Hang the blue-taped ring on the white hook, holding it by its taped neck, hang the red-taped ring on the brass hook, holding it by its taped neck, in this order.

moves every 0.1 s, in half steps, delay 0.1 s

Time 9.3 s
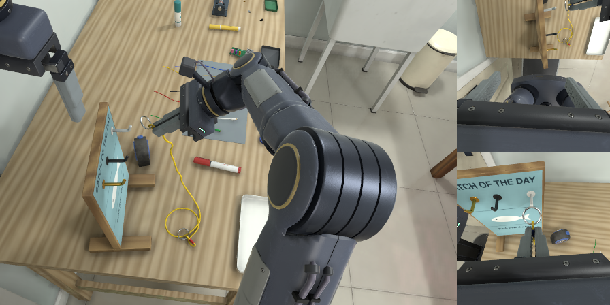C556 R477633352423564494492500600004e531561286 L448580318500600500599500485110e399543261

R467514494501500502500
R472518495501500504500
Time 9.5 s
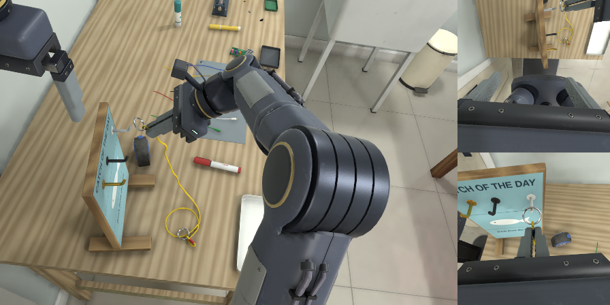C556 R474635352423564494492500600004e530561286 L448580318500600500599500485110e399543261

R481520496500500510500
R481522496498500518500
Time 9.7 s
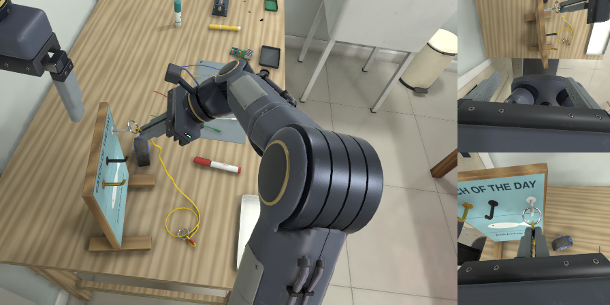C556 R471637352422562494492500600004e529562287 L448580318500600500599500485110e399543261

R478520496499500527500
R478514496498500533500
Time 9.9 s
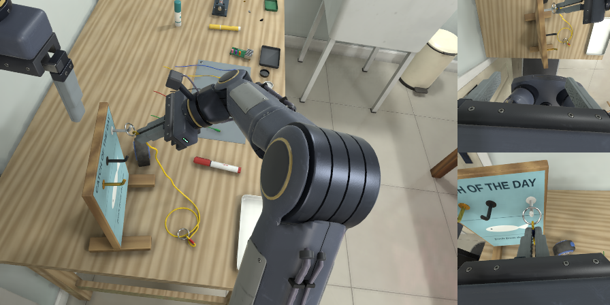C556 R469639351417556494492500600004e530564290 L448580318500600500599500485110e399543261

R478510496498500533500
R481510496497500531500
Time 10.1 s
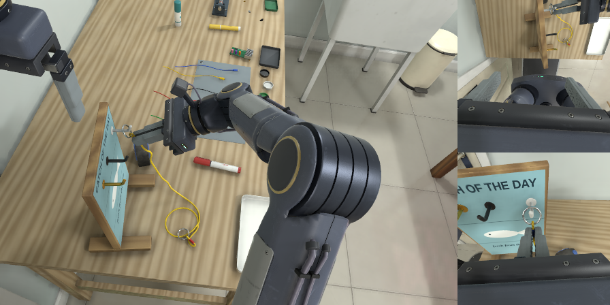C556 R466641351411545493492500600004e533568293 L448580318500600500599500485110e399543261

R486508497496502527500
R493504497500502517500
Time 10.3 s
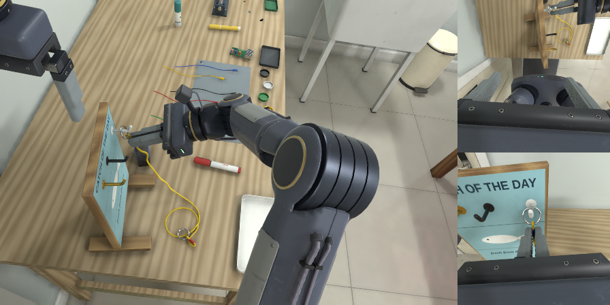C556 R464642351407535493492500600004e536572296 L448580318500600500599500485110e399543261

hold
hold
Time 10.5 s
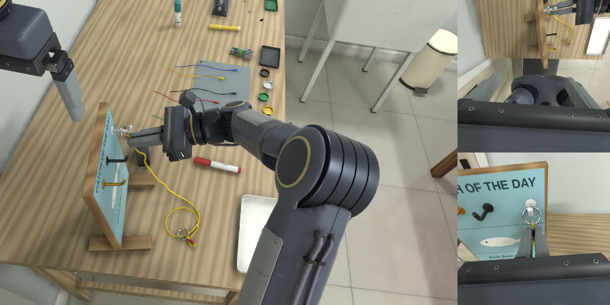C556 R464643351405530494493499600004e537575297 L448580318500600500599500485110e399543261

hold
hold
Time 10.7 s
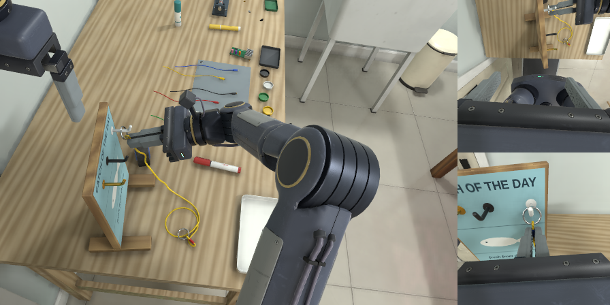C556 R464643351405530494493499600004e538575297 L448580318500600500599500485110e399543261

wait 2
R499500498500500500524
hold
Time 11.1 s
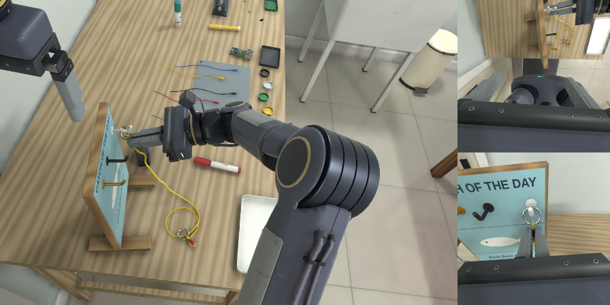C556 R464643351405530493493499600004e538575297 L448580318500600500599500485110e399543261

hold
R499498498
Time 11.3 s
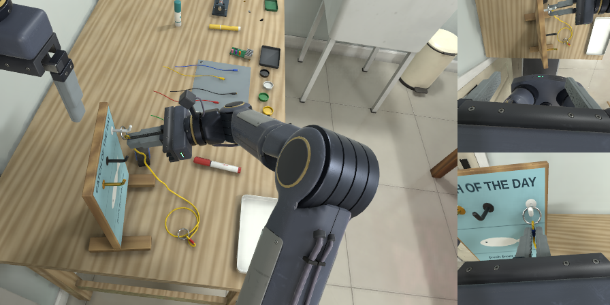C556 R464643351405530493493499600014e538575297 L448580318500600500599500485110e399543261

hold
hold
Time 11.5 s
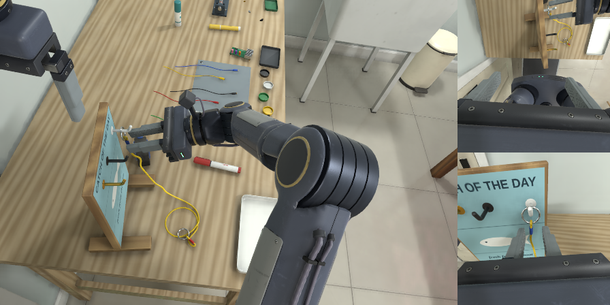C556 R464643351405530493493499600028e537575297 L448580318500600500599500485110e399543261

hold
hold
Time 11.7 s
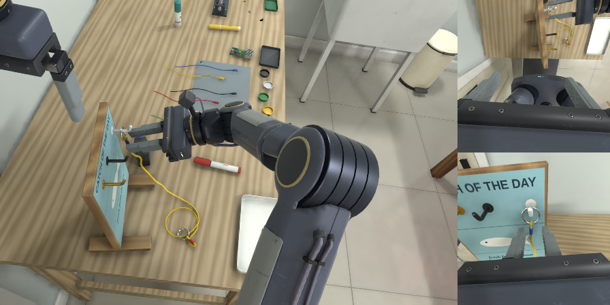C556 R464643351405530493493499600028e537575297 L448580318500600500599500485110e399543261

R524506500499502488500
R553514503501506477500
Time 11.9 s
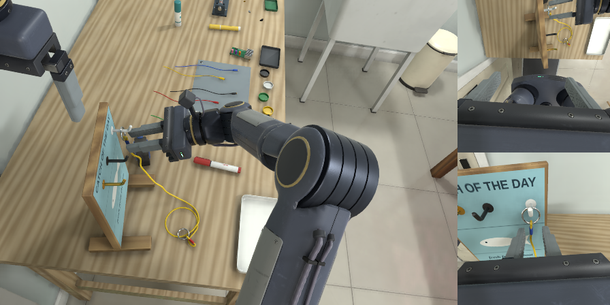C556 R464643351405530493493499600028e537575297 L448580318500600500599500485110e399543261

R577524498502512464500
R586534492501516456500
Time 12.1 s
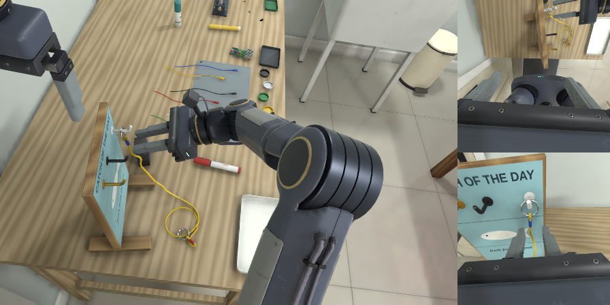C556 R469644352407538495495500600028e538572295 L448580318500600500599500485110e399543261

R577542478498522451500
R559550462496528452500
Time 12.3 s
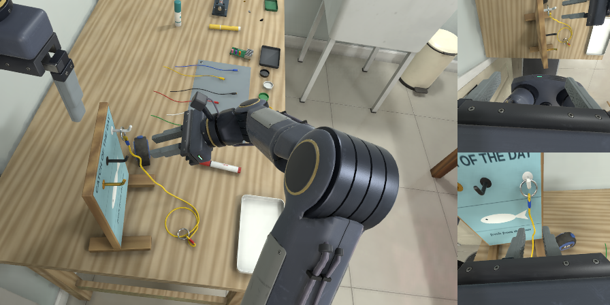C556 R478648351415552501501500600028e538567291 L448580318500600500599500485110e399543261

R541554450494530453500
R532556441492532452500
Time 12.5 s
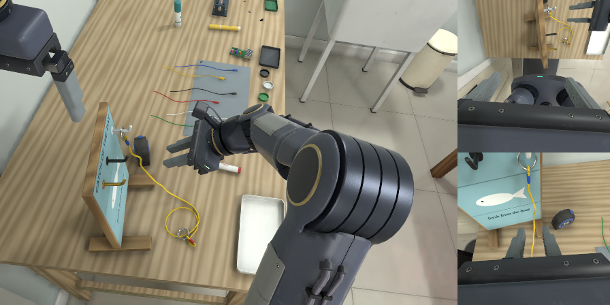C556 R485654347426567508511500599028e536561285 L448580318500600500599500485110e399543261

R531558435488534450500
R531556435486534451500
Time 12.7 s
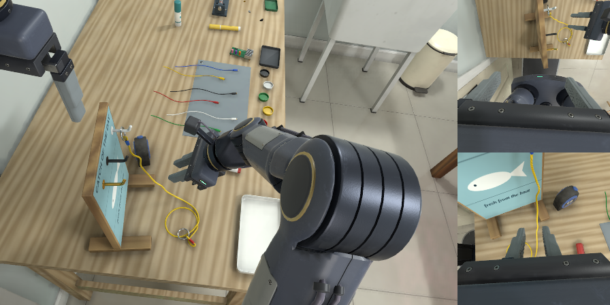C556 R489660341440579514523500597028e532556280 L448580318500600500599500485110e399543261

R530556434484534455500
R530554434481532458500
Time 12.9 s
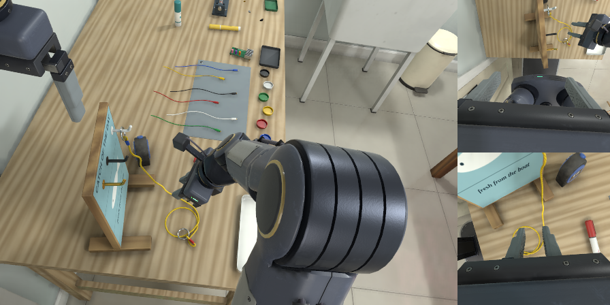C556 R492666334457589516536500593028e524553276 L448580318500600500599500485110e399543261

R530554431476534458500
R527550433476532461500
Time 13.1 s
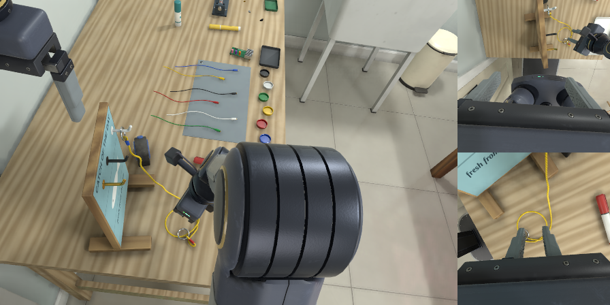C556 R495672327473595514547500588028e514551275 L448580318500600500599500485110e399543261

R522540444480526468500
R516528460484518477500
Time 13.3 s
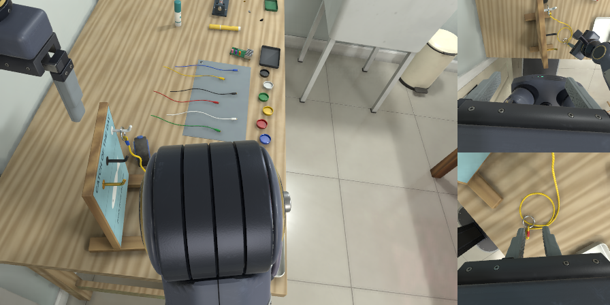C556 R498678320489599508558500581028e501553275 L448580318500600500599500485110e399543261

R510514476489510488500
R504504492
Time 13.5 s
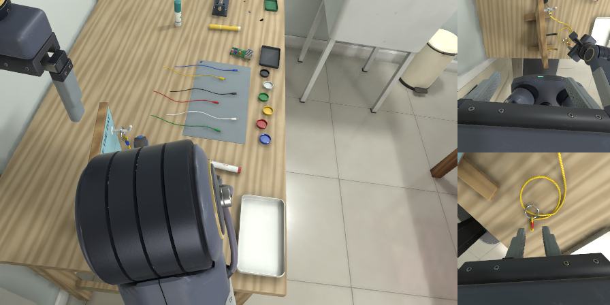C556 R500681315498600502564500577028e493555275 L448580318500600500599500485110e399543261

hold
hold
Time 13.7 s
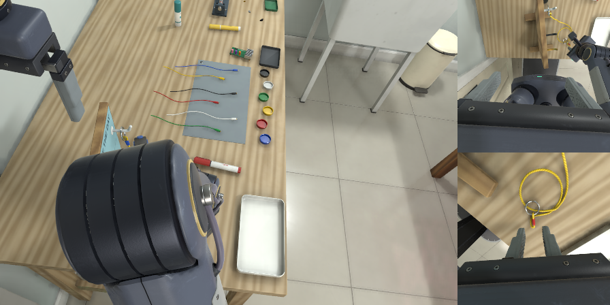C556 R501682314500600500565500576028e491556275 L448580318500600500599500485110e399543261

R502514499493498505488
R502530499486498512500
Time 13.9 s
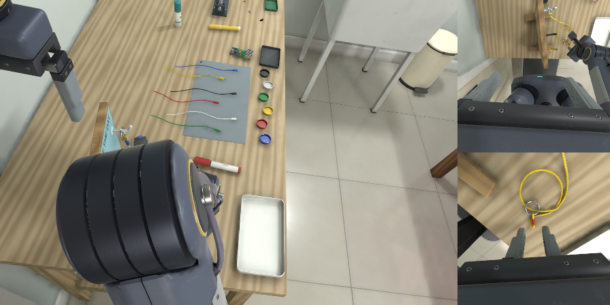C556 R501682314500600500565500576028e491556275 L448580318500600500599500485110e399543261

R503540501483500514500
R501544497486500512500
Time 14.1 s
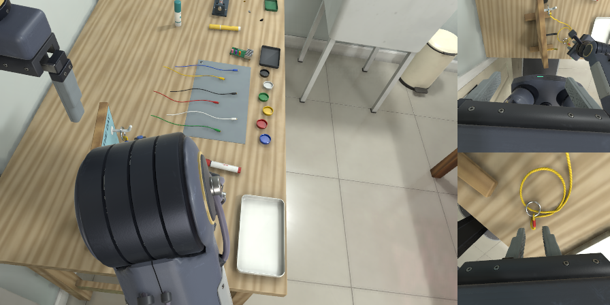C556 R501685315496600495564506576028e494558280 L448580318500600500599500485110e399543261

R499538496493500507500
R498528494
